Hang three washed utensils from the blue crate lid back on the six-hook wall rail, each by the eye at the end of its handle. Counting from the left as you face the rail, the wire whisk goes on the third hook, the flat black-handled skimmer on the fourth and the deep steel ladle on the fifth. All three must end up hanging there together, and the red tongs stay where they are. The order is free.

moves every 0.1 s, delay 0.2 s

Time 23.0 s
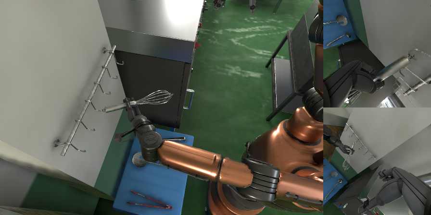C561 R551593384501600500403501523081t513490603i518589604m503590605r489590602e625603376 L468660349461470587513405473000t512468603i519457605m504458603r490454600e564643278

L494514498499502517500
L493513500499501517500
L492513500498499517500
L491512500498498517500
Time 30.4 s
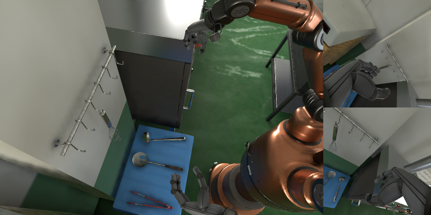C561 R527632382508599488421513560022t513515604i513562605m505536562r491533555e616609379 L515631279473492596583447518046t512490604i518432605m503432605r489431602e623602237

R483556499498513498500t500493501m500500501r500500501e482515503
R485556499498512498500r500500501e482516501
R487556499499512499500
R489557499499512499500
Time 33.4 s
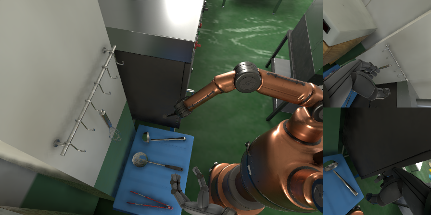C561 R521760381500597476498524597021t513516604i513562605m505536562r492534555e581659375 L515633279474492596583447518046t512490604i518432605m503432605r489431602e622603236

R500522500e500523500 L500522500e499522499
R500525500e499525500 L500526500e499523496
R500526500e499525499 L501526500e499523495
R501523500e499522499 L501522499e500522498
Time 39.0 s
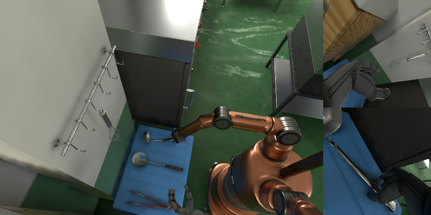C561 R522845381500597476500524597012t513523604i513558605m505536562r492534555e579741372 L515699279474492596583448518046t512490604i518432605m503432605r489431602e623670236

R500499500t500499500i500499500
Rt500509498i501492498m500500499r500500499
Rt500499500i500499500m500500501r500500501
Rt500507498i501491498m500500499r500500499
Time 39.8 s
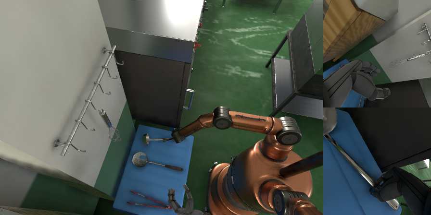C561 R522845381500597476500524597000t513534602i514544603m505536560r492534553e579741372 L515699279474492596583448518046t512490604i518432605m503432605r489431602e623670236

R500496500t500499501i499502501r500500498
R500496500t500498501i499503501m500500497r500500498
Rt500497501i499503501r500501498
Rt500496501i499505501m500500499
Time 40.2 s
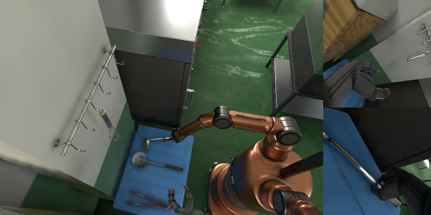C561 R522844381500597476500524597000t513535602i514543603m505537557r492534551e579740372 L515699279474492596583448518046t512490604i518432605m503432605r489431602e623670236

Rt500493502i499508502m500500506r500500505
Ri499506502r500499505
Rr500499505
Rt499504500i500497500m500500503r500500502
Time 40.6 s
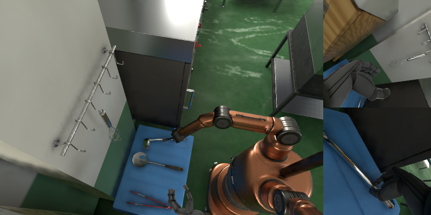C561 R522843381500597476500524597001t513530604i513550605m506536558r492534552e579739373 L515699279474492596583448518046t512490604i518432605m503432605r489431602e623670236

Rt500505500i501495500
Rt500505500i501495500
Rt500504500i500495500
Rt500504500i500495500
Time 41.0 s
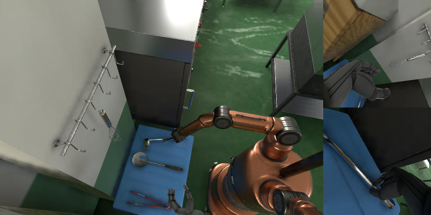C561 R522843381500597476500524597000t513531604i514549605m506536562r492534555e579739372 L515699279474492596583448518046t512490604i518432605m503432605r489431602e623670236

Rt501506498i501493497m500500499
Rt502520490i504479489m500500498r500500498
Rt504532481i507469479m500500497
Rt505534479i508467477m500500497r500500497
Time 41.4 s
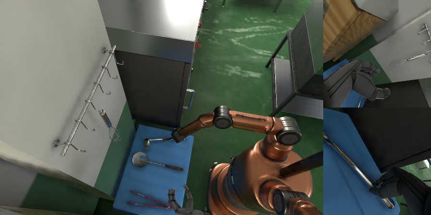C561 R522843381500597476500524597000t513533605i514546606m506536562r492534555e579739373 L515699279474492596583448518046t512490604i518432605m503432605r489431602e623670236

Rm500500497
Rt505532480i508467477m500500497r500500498
Rr500500498
Rm500500497r500500498
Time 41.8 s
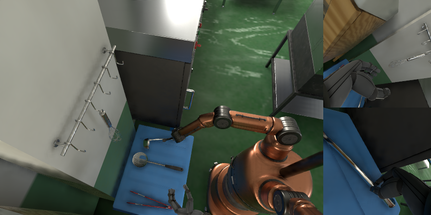C561 R522843381500597476500524597000t513536603i514545605m506537558r492534552e579739373 L515699279474492596583448518046t512490604i518432605m503432605r489431602e623670236

hold
Rm500500498r500500498
Rm500500498
hold
R501497500m500501498r500501498
R502489500
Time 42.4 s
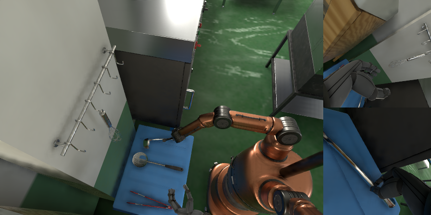C561 R522843381500597476500524597000t513536603i514545605m506537555r492534549e579739373 L515699279474492596583448518046t512490604i518432605m503432605r489431602e623670236

R503480499
R504468499e504471506
R505458499i508467476r500501500e507463507
R506454499e509461506
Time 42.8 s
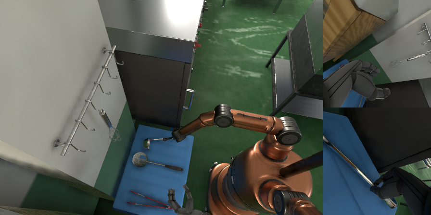C561 R522839381500597476500524597000t513536603i514545605m506538553r492535547e580735373 L515699279474492596583448518046t512490604i518432605m503432605r489431602e623670236

R507455498e511463505
R506458498
R505462499
R504469499
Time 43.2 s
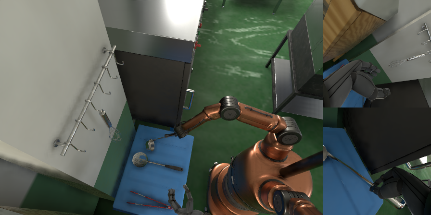C561 R525820381500597476500524597000t514535604i514545605m506538553r492536547e583718376 L515699279474492596583448518046t512490604i518432605m503432605r489431602e623670236

R503476499
R502487500
R501495500
R500499500
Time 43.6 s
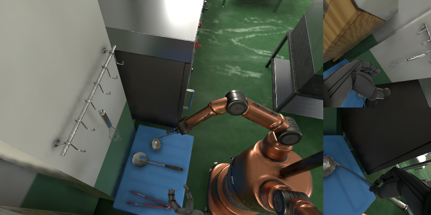C561 R526807380500597476500524597000t515535604i514544605m506538553r492536547e588708376 L515699279474492596583448518046t512490604i518432605m503432605r489431602e623670236

hold
R500499500t502533479i507468478
R501496501501496500500
R501492503502491499500
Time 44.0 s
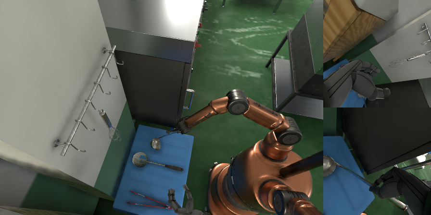C561 R526806380500597476500524597000t515534604i514544605m506538553r492536547e588707376 L515699279474492596583448518046t512490604i518432605m503432605r489431602e623670237

R502487504503486498500
R502484505503483497500
R502483505504481497500
R502483506504481496500
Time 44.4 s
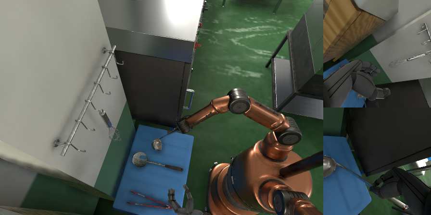C561 R527803381505598479488522597000t514535604i514545605m506538553r492536547e590705377 L515699279474492596583448518046t512490604i518432605m503432605r489431602e623670237

R501484506505481496500
R501486507505481496500
R500487507505482496500
R499488507506482496500e506494506
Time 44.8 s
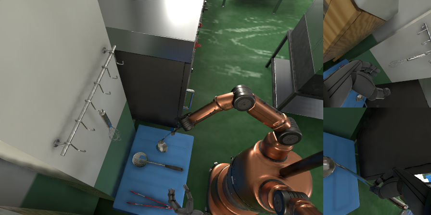C561 R528796384516598488462517591000t514535604i514544605m506538553r492536547e593700378 L515699279474492596583448518046t512490604i518432605m503432605r489431602e623670237

R498489507506481497500
R497489508506482497500
R496490508507482497500
R494491507507482497500
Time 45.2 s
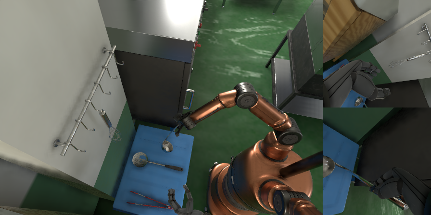C561 R528791387524597502439513578000t514535604i514544605m506538553r492536547e595697380 L515699279474492596583448518046t512490604i518432605m503432605r489431602e623670236

R493491507507482497500
R491490508508482498500
R490490507508482498500
R489489506508482499500
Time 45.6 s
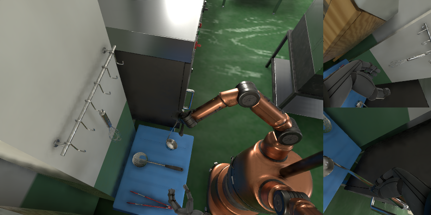C561 R525787391526595520420509560000t514535604i514544605m506538553r492536547e597695380 L515699279474492596583448518046t512490604i518432605m503432605r489431602e623670236

R488489505508482499500
R487489505509482500500
R486488504509482500500
R485487503509482500500
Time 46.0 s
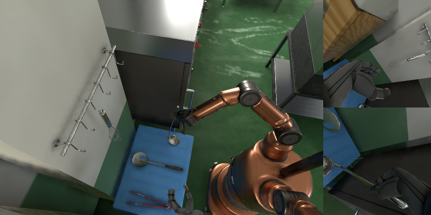C561 R520782395520590538407505536000t514535604i514544605m506538553r492536547e597694380 L515699279474492596583448518046t512490604i518432605m503432605r489431602e623670236

R483486502509483501500t501533479i507467477
R482487501509483502500
R482487500509482503500
R482486499509482503500
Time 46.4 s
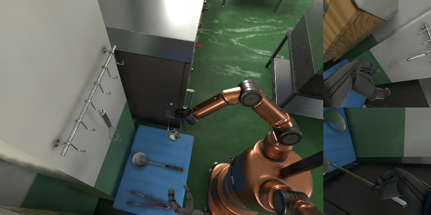C561 R513777397507584554401502511000t513535604i514545605m506538553r492536547e598693379 L515699279474492596583448518046t512490604i518432605m503432605r489431602e623670236

R481485498509483503500
R480484496509483504500
R480484494508483504500
R480484493508483505500t506532480
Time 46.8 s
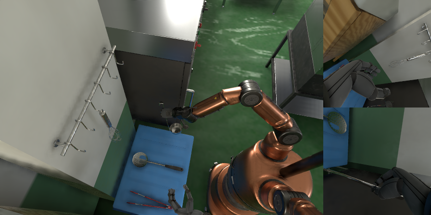C561 R504771397488575565401498484000t511535603i514544605m506538553r492536547e598693379 L515699279474492596583448518046t512490604i518432605m503432605r489431602e623670236

R480483491508483506500
R480483490508483506500
R480482488508483507500
R481481488508483507500
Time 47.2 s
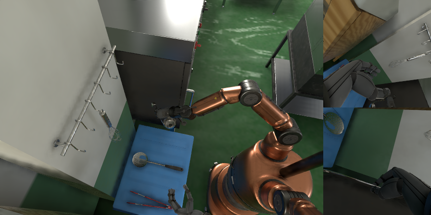C561 R494764394465565568409495458000t511535603i514544605m506538553r492536547e598694381 L515699279474492596583448518046t512490604i518432605m503432605r489431602e623670236

R482481486507483508500
R482481484507482508500e500518524
R483481483507483509500e500523527
R485480483506483509500e500526526
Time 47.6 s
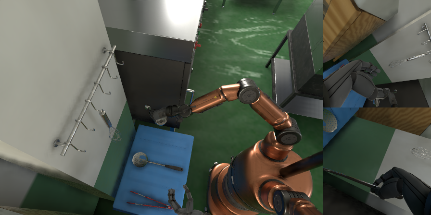C561 R484755388442552562424492436000t511535603i514544605m506538553r492536547e598697386 L515699279474492596583448518046t512490604i518432605m503432605r489431602e623670236

R486479481505483510500e499532527
R488479481505483510500t506533479i507468477e498535524
R490480484504485510500e496531516
R492483486503487509500
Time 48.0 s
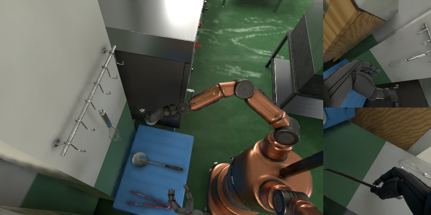C561 R477747379421538548444489418000t511535603i514544605m506538553r492536547e598709397 L515699279474492596583448518046t512490604i518432605m503432605r489431602e623670236

R495487488502490507500
R497490491501493504500
R498494495
R500498498500499501500
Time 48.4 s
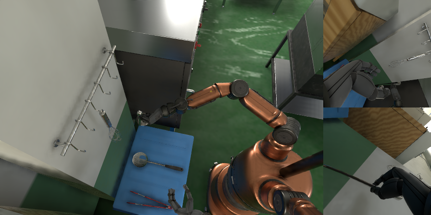C561 R472739372409526533463488408000t511535603i514544605m506538553r492536547e596720402 L515699279474492596583448518046t512490604i518432605m503432605r489431602e623670236

hold
R500500500501500500500t507533479
hold
hold
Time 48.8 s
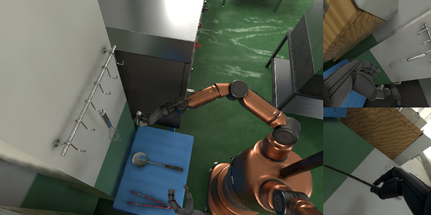C561 R472738371408524531466487407000t511535603i514544605m506538553r492536547e596721402 L515699279474492596583448518046t512490604i518432605m503432605r489431602e623670236

hold
hold
R501499501
hold
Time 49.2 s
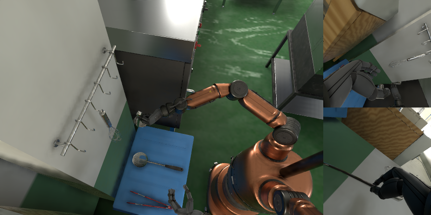C561 R472738371408524531466488407000t512535604i514544605m506538553r492536547e596720402 L515699279474492596583448518046t512490604i518432605m503432605r489431602e623670236

R501499500
hold
hold
Rt507533479i507469479r500497504
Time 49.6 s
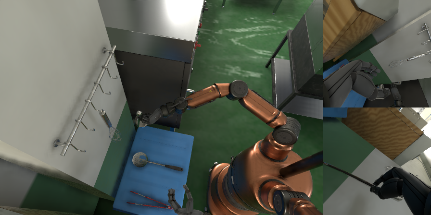C561 R472738371408524531466488407000t512535604i514544605m506538553r492536547e596720402 L515699279474492596583448518046t512490604i518432605m503432605r489431602e623670236

Rr499499507
Rr499500507
Rr500500508
hold
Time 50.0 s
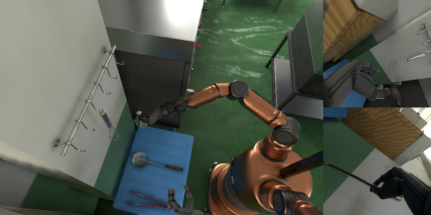C561 R472738371408524531466488407000t512535604i514544605m506538553r492534551e596720402 L515699279474492596583448518046t512490604i518432605m503432605r489431602e623670236

Rr500498505
Rt505533479i507469479r500498504
Rr500498504
hold
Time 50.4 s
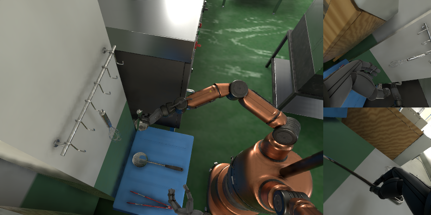C561 R472738371408524531466488407000t513535604i514544605m506538553r491533559e596720402 L515699279474492596583448518046t512490604i518432605m503432605r489431602e623670236

hold
R501498500 L500498500
R501495500e500496501 L500495500e500496500
R501490500e500492500 L501491500e500491499
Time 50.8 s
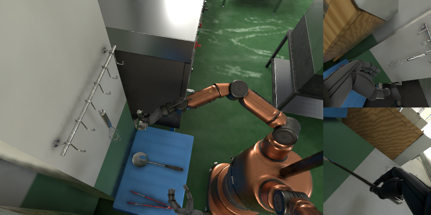C561 R472738371408524531466488407000t513535604i514544605m506538553r491531563e596720402 L515699279474492596583448518046t512490604i518432605m503432605r489431602e623670236

R500486500e500487500 L501487500e500486499
R500483499e500483500 L501483500e500482499
R501478499e500479500 L501478501e500479501
R501475500e501476499 L501475499e501477504
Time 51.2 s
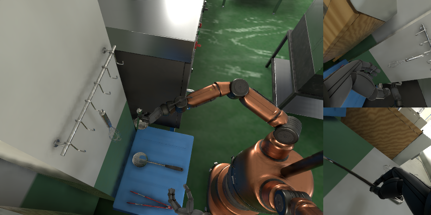C561 R472734371408524531466488407000t513535604i514544605m506538553r491531563e596717402 L515695279473492596583448518046t512490604i518432605m503432605r489431602e623666236

R501473500e501474498 L501473500e501477506
R501475500e500477499 L500476500e500478504
R500479500e500479500 L500479500e499480500
R500480500e500480500 L500480500e500480499
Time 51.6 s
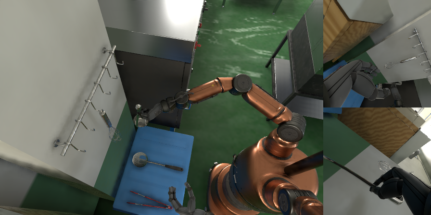C561 R472724371408524531466488407000t513535604i514544605m506538553r491531563e596706401 L515685279474492596583448518046t512490604i518432605m503432605r489431602e623656238

R500479500e500479500 L501479499e500480500
R501479500e500480500 L501479500e500480500
R501480500e500481501 L501481500e499481499
R501479500e500480500 L501480500e500480500
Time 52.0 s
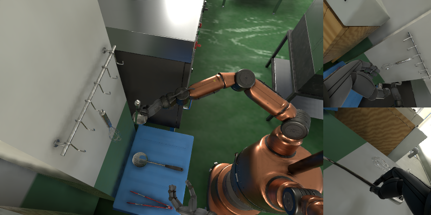C561 R472715371408524531466488407000t513535604i514544605m506538553r491531563e596697401 L515676279474492596583447518046t512490604i518432605m503432605r489431602e623647238

R500479500e500480500 L500480500e500480500
R500480500e500481500 L500480500e499480499
R501479500e500480500 L501479500e500480499
R501479500e500479500 L501479500e500480500
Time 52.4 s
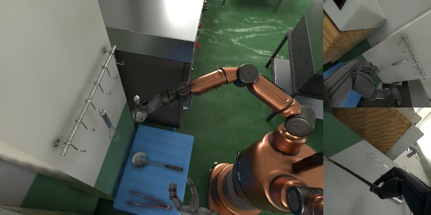C561 R472706371408524531466488407000t513535604i514544605m506538553r491531563e596689401 L515667279473492596583448518046t512490604i518432605m503432605r489431602e623638238

R501479500e500479500 L501479500e500480501
R500480500e500480500 L501480500e500480500
R500479500e500480500 L500480500e500480499
R501479500e500480500 L500479499e499480499
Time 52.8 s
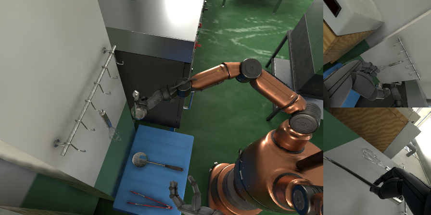C561 R472697371408524531466488407000t513535604i514544605m506538553r491531563e596680401 L515658279474492596583448518046t512490604i518432605m503432605r489431602e623630238

R501479500e500480500 L501479500e500480500
R501480500e500480500 L501480500e500480500
R501479500e500480500 L501480500e500480500
R500479500e500480500 L500480500e500480499
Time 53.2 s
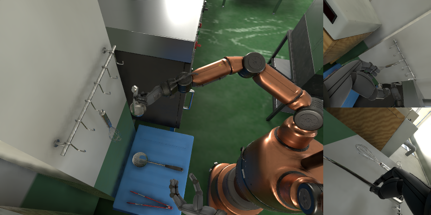C561 R472688371408524531466488407000t513535604i514544605m506538553r491531563e596671401 L515649279474492596583448518046t512490604i518432605m503432605r489431602e623621238

R500479500e500479500 L500479500e500479500
R501478499e500479500 L501478500e500479500
R501479500e500480500 L501480499e500480499
R501484500e500483501 L501484500e499482495
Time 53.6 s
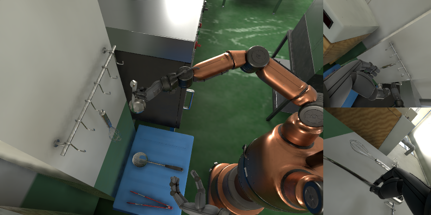C561 R472679371408524531466488407000t513535604i514544605m506538553r491531563e596662401 L515640279474492596583448518046t512490604i518432605m503432605r489431602e623612238

R500488500e499488502 L501488500e499486493
R500493500e500494501 L500493500e499492496
Re500498500
hold
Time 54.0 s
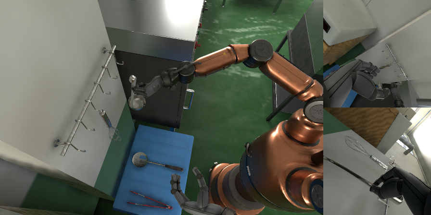C561 R472672371408524531466488407000t513535604i514544605m506538553r491531563e596655402 L515633279474492596583448518046t512490604i518432605m503432605r489431602e623604236

hold
hold
R501498499
Ri507470480r500498504
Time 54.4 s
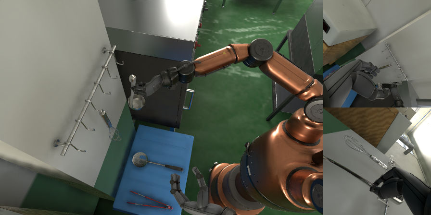C561 R472672371408524531466488407000t513535604i514544605m506538553r491531563e596654402 L515633279474492596583448518046t512490604i518432605m503432605r489431602e622603236

Rr500499505
Rr500499505
Rr500500505
Rr500500505
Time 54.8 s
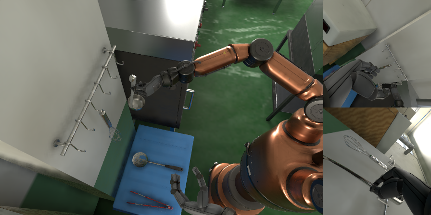C561 R472672371408524531466488407000t513535604i514545605m506538553r491530567e596654402 L515633279474492596583448518046t512490604i518432605m503432605r489431602e622603236

Rr500500505
Rr501501506
hold
hold
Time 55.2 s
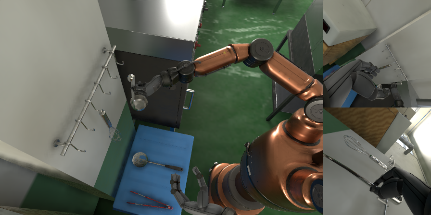C561 R472672371408524531466488407000t513535604i514545605m506538553r492529573e596654402 L515633279474492596583448518046t512490604i518432605m503432605r489431602e622603236

hold
Rr499504507
Rr498506509
Rr498508510
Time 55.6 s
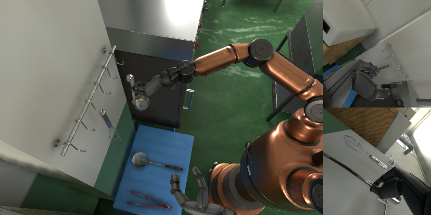C561 R472672371408524531466488407000t513535604i514545605m506538553r493529575e596654402 L515633279474492596583448518046t512490604i518432605m503432605r489431602e622603236

Rr498509509
Rr499508508
Rt508531480r499505506
hold
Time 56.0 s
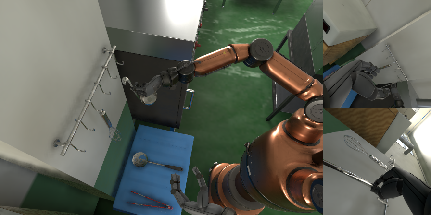C561 R472672371408524531466488407000t511536603i514545605m506538553r491536585e596654402 L515633279474492596583448518046t512490604i518432605m503432605r489431602e622603236

hold
hold
Rr501491493
hold
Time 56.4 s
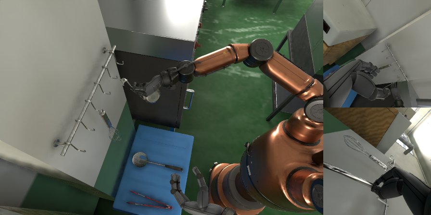C561 R472672371408524531466488407000t510537603i514546605m506538553r491538588e596654402 L515633279474492596583448518046t512490604i518432605m503432605r489431602e622603236

hold
hold
Rr500499498
hold
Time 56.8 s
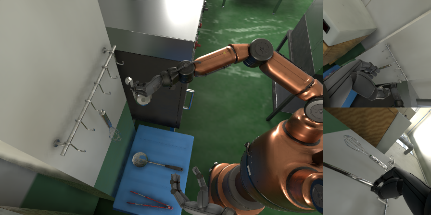C561 R472672371408524531466488407000t512537603i514546605m506538553r492529581e596654402 L515633279474492596583448518046t512490604i518432605m503432605r489431602e622603236

hold
hold
hold
R497498501
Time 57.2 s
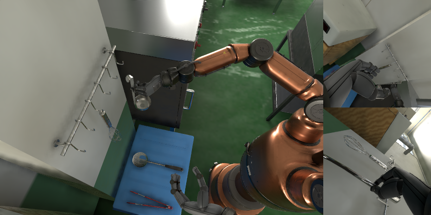C561 R472672371408524531466488407000t513536603i514546605m506538553r492528579e596654402 L515633279474492596583448518046t512490604i518432605m503432605r489431602e622603236

R494497502
R490495503
R486495504
R485494505
